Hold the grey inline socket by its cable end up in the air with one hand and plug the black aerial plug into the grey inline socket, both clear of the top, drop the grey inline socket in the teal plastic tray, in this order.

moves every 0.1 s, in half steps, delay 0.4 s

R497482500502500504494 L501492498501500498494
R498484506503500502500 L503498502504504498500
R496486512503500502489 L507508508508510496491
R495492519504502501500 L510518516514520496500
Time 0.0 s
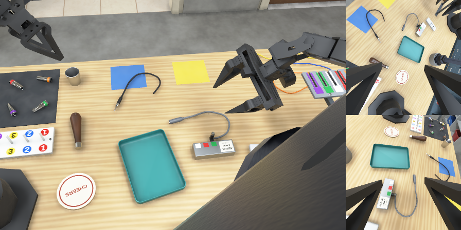C554 R530634360433574493468480593066 L445606360551586497558463427066

R492498529503502500494 L514528524517530495495
R491502534504502498500 L513532528518536496500
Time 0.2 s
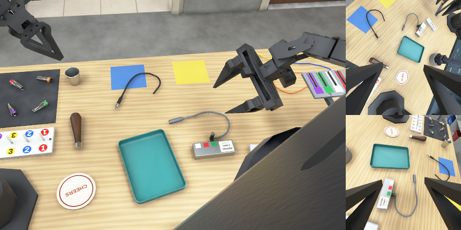C554 R530634360433574493468480593062 L445606360551586497558463427060

R490506535502502497495 L513534528519540495494
R490506533502502497500 L512534530521540496500
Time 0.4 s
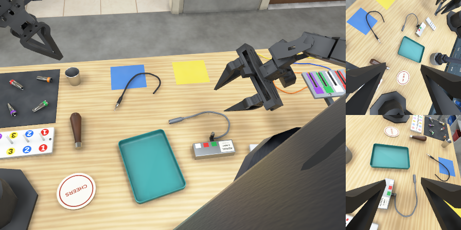C554 R530634360434574493468480593055 L445607361551586498555465424054

R488506531502502497494 L512534530521540496495
R488506531 L512534530521538496500
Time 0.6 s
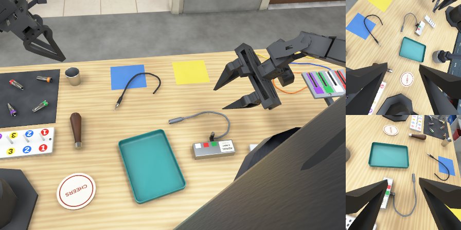C554 R530636362434575493468481593049 L446609363552585497547469417049

R488508531504500498500 L513534528521540496500
R490510533502500497500 L512532530521540496500
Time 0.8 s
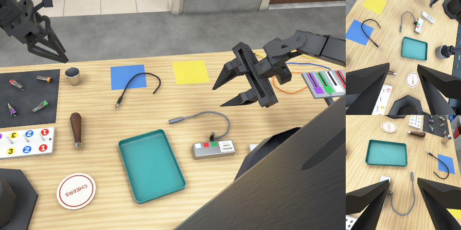C554 R529637364436576493468481593044 L447612365552585495536474410043

R491508531502500497500 L514528531521540496500
R492508529502500497500 L514528534522540495500
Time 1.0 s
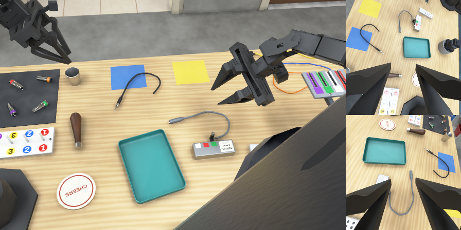C554 R529639366437577494468482593038 L448615367552585494524479405038

R491508528502502497500 L517526536525540494500
R489510530504502498500 L517526539525542494500
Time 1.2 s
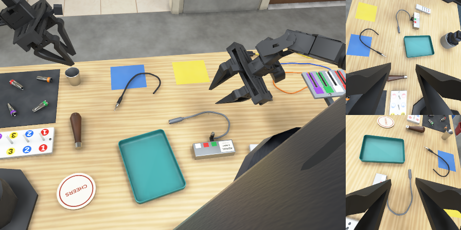C554 R528641368438578494468482593038 L449618370552585493512485402038

R489510530504502498500 L517526539525542497500
R489510530504502498500 L517526536525542497500
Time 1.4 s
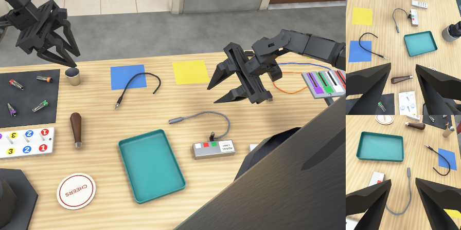C554 R528643370439579493467483593038 L449622372551586492500490400038

R488510529504502498500 L517524536525540497500
R485510526504502498500 L516526535525540497500
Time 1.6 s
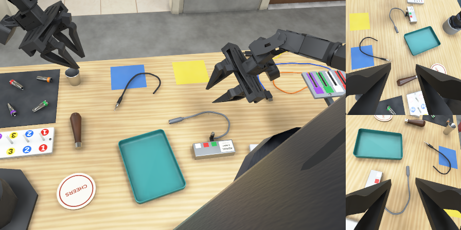C554 R527645372441580494467483593038 L450625374551586491488497401038

R481510524504500498500 L516526535525542497500
R478510521504500498500 L516526535525542497500
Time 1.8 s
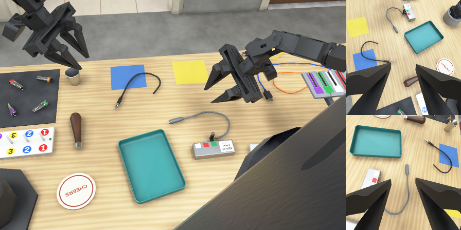C554 R527647373442581494467484593038 L451628377550586489475503403038

R480512520505500497500 L514526537525542497500
R479514517 L514526537525542497500
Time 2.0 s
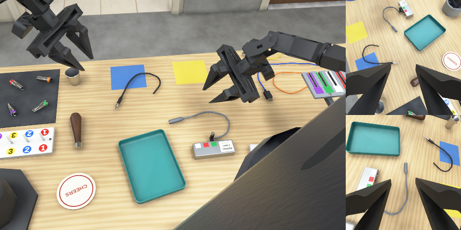C554 R526650375443582494467484593038 L452631379549586489464509407038

R480514515504500498500 L514526537525542497500
R479514514504500498500 L517526534525542497500
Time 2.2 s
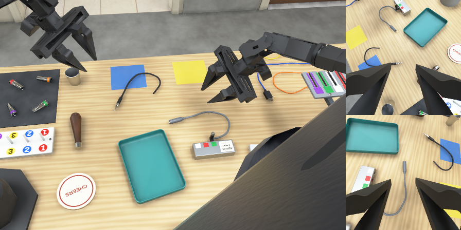C554 R525652376445583494467484593038 L453634382548587488452514413038

R479514514504500498500 L520526533524542496500
R477514510504500498500 L520526533524542496500
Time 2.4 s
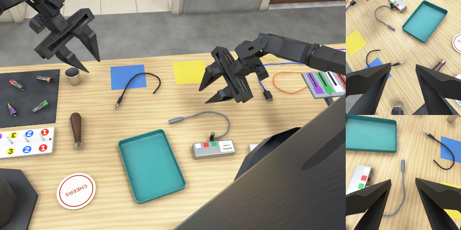C554 R524654378446584494467485593038 L454637384547587487442520421038

R479514507504500498500 L518528532527542495500
R479514507504500498500 L518530532527542495500
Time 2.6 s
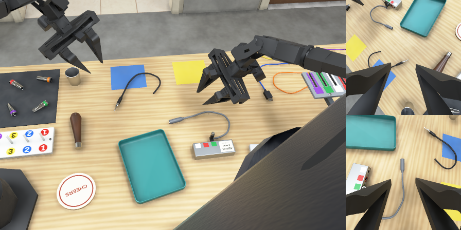C554 R523657378447585494466485593038 L455641387546588487433525430038

R479514507504500498500 L518532529527542495500
R479512507504500498500 L520534526525542497500
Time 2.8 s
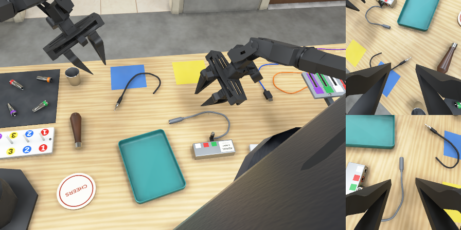C554 R522659379449586495466486593038 L456644389545588486425529441038

R482508506504500498500 L520534523525540497500
R482504506 L519536518524540496500
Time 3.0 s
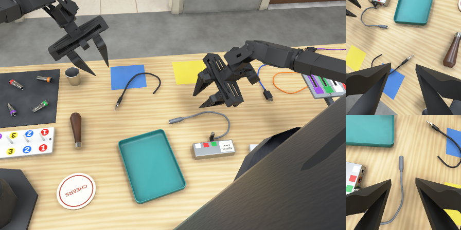C554 R521662379450587495466486593038 L457647390544589486419533452038

R485498506504500501500 L519540512522542497500
R486492504 L518546506522542497500
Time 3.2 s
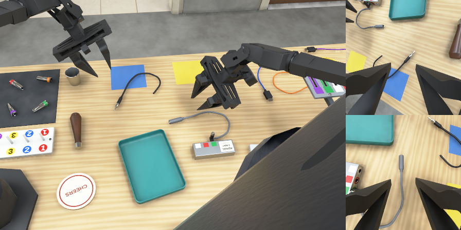C554 R520665379452587495466487593038 L458651392543589486414536465038

L517546501521542499500
L517544498520540498500
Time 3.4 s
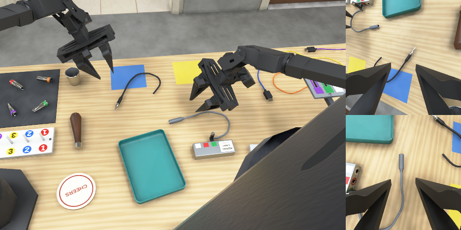C554 R520667379453588494465488593038 L459655393542590487410539478038

L514536498517534498500
L511528499514528498500
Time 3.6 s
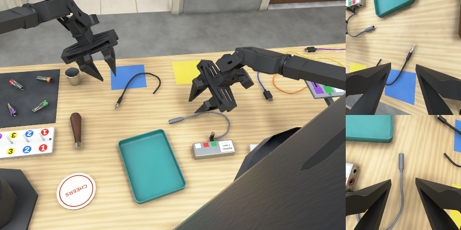C554 R519668379454589495465488593038 L460658394541590487409540492038

L508520499511520499500
L507512501508514499500
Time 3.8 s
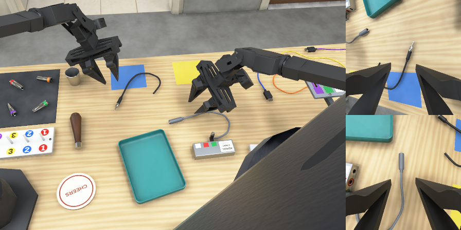C554 R519668379454589495465488593038 L462662394540591487409541505038

hold
hold
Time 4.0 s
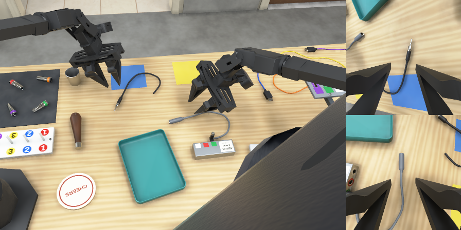C554 R519668379454589495465488593038 L463666394539591487410541516038

L503498500
L503496500501500498493
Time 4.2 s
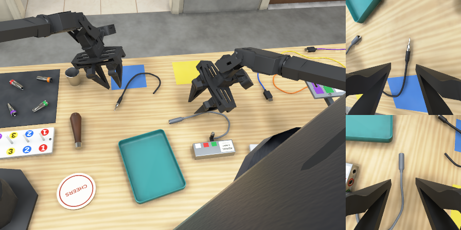C554 R519668379454589495465488593038 L463668394539591488411541522038

R483490502505502504500 L504504498503500500500
R473500499505506504500 L510514497503502502487
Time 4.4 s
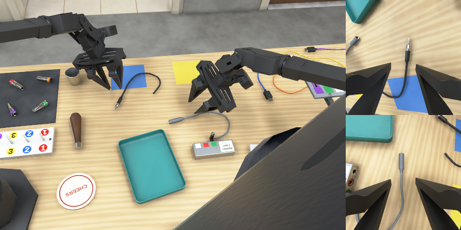C554 R519668379454589495465488593038 L463668394538591488412540524038

R462514496505508504500 L513528493503502505500
R456526491502508504490 L514542488504504508500
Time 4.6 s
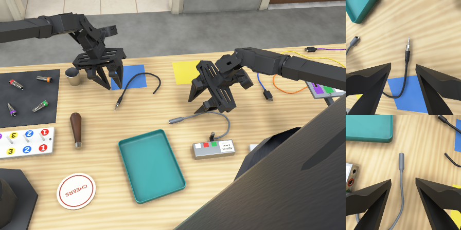C554 R519668379454589495465488593038 L463668394538592488412540524038

R458528492502506504500 L514544488
R464526497 L511540493
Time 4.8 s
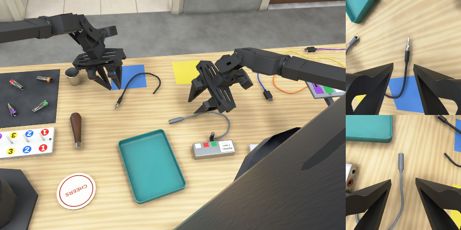C554 R519669379454589495466487593038 L463669394538592488412540524027

R474518500 L510530497
R482510504 L507520501
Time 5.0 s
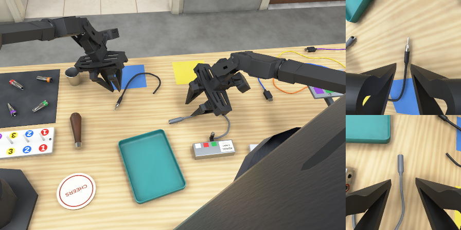C554 R516671379454589497469487594038 L464672394537592488411538525022

R486502504 L507512501
L506504499
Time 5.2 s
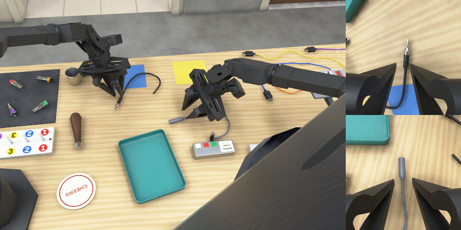C554 R514675377454589497470488595028 L465676393535593489411536526022

hold
R492488501502500504472 L506500499501502498478
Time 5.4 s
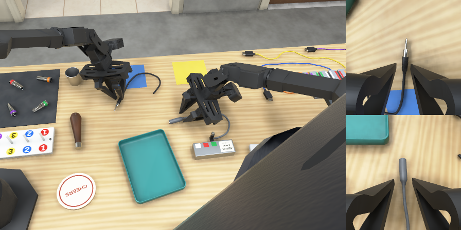C554 R513678377454589497470488595028 L466678392534593489410536526022

hold
hold
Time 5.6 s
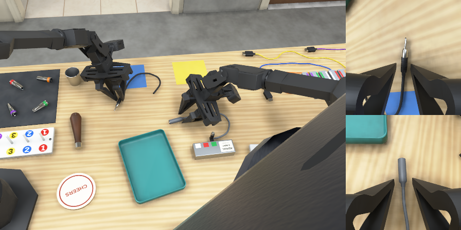C554 R512679377454589498471487595028 L466679393534593489410536526022

hold
hold
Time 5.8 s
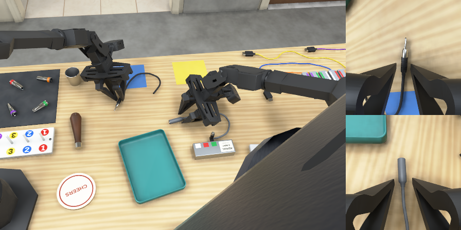C554 R512679377454589498471487595027 L466679393534593489410536526022

hold
R496478518 L505456507505500497500
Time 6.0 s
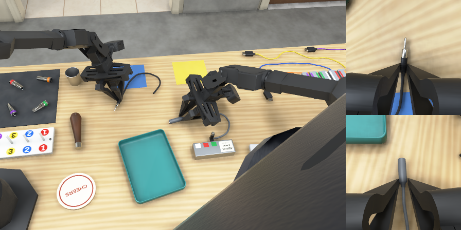C554 R512679377454589498471487595012 L466680393534593489410536527009

R501464534503500502500 L506418512508498496500
R502428550506500505500 L507388511509488495500
R500394558508504509500 L512370514512474494500
R497382549503510512500 L514380511512464494500
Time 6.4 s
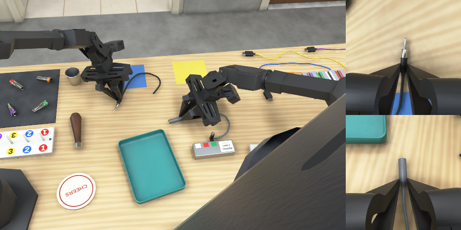C554 R512679377454589498471487595011 L466680393534593489410536527009

R492376532495516516500 L518394509514458496500
R489372517487524520500 L522406507515458494500
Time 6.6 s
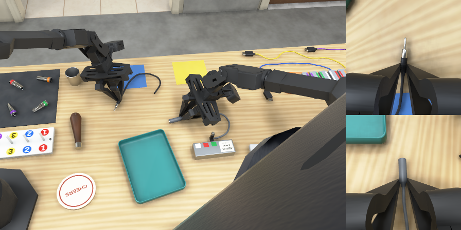C554 R512679378454589497470488595011 L465679392533593488410536526009

R491376508481530521500 L525412507515456494500
R496386502477534520500 L526416505515456494500
